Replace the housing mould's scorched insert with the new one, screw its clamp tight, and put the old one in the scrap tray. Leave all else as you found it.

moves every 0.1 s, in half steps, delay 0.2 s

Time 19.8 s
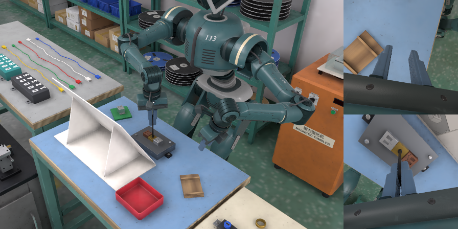C535 R486715536500600500402500483004e457664605 L534713502474593527572500569029e617680513

R508500498499604502500
R505500498499606502500e504508497 Le499500502
R506500497500606500500
R506502494500606500500
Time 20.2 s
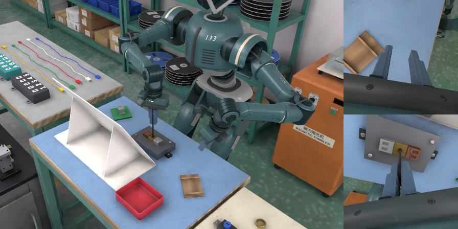C535 R487714535500600500412500547004e458664605 L534713502474593527572500569029e616680513

R504502493500606500500
R501500494500608500500
R501498494500608500500
R501500494500606500500
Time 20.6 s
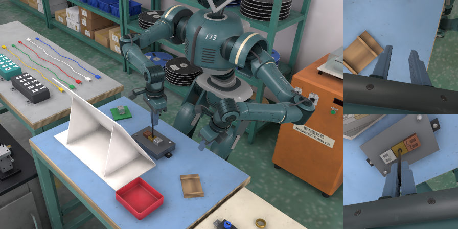C535 R488714534500600500472500596004e460664604 L534713502474593527572500569029e616680514

R499500493499608502500
R497500494499608502500
R494500494500606500500
R494500494500606500500
